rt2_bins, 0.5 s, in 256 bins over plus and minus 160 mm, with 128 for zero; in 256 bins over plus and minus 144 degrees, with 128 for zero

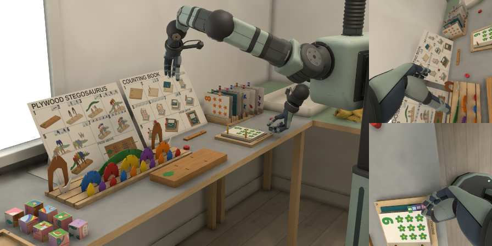R 489 -108 49, 66 61 -44, -24 -38 -89, 6, tips 12 30 104, 20 48 106, 5 48 105, -9 35 48. L 530 371 326, 0 1 -100, -91 41 1, 81, tips 13 10 103, 18 -89 104, 3 -89 105, -11 -90 102. Base. Camera -914 1408 694, 76 -57 -30, -60 -80 0

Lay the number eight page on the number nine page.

0 161 118 152 114 121 133 234 128 128 128 128 128 128 128 128 128 129 127 133 128 128 128 128 128 128 0 128 128 128 128 128 128 128 128 128 128 128 128 128 128 128
